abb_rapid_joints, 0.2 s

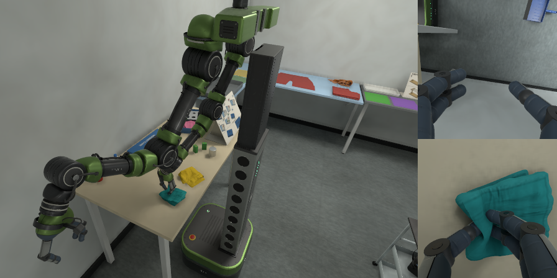R joints -76 29 33 -37 -60 -84, 242 267 27, -14 1 -99, -99 4 14, 0, tips 0 -10 146, 12 6 147, -12 7 147. L joints 79 34 84 -10 -79 -166, 182 845 371, 0 0 -100, -8 100 0, 55, tips 0 37 146, 12 -36 147, -12 -35 147. Torso joints 818. Base. Camera -309 1025 1014, 33 -76 -56, -90 -43 6
T_ROB_R: MoveAbsJ [-75.9,28.9,33.4,-36.6,-60.2,-83.8], vmax, fine, tool0;
T_ROB_R: g_MoveTo 0.0;
T_ROB_R: Set_thumb [0.0,-9.7,146.1];
T_ROB_R: Set_index [11.5,6.3,147.2];
T_ROB_R: Set_middle [-11.5,7.2,147.5];
T_ROB_L: MoveAbsJ [79.0,33.8,84.1,-10.3,-79.0,-165.8], vmax, fine, tool0;
T_ROB_L: g_MoveTo 55.3;
T_ROB_L: Set_thumb [0.0,37.0,145.5];
T_ROB_L: Set_index [11.5,-35.6,146.9];
T_ROB_L: Set_middle [-11.5,-35.2,146.6];
Set_torso [818.3];
Set_base [0.0,0.0,0.0];

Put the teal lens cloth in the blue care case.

T_ROB_R: MoveAbsJ [-75.8,26.4,40.3,-35.5,-63.9,-86.8], vmax, fine, tool0;
T_ROB_R: Set_thumb [0.0,22.3,125.7];
T_ROB_R: Set_index [11.5,-18.8,133.4];
T_ROB_R: Set_middle [-11.5,-18.1,133.1];
T_ROB_L: MoveAbsJ [79.0,33.8,84.2,-10.3,-79.0,-165.9], vmax, fine, tool0;
T_ROB_L: g_MoveTo 55.5;
T_ROB_L: Set_thumb [0.0,37.8,145.2];
T_ROB_L: Set_index [11.5,-35.5,146.9];
T_ROB_L: Set_middle [-11.5,-35.5,146.7];
Set_base [0.0,0.1,0.0];
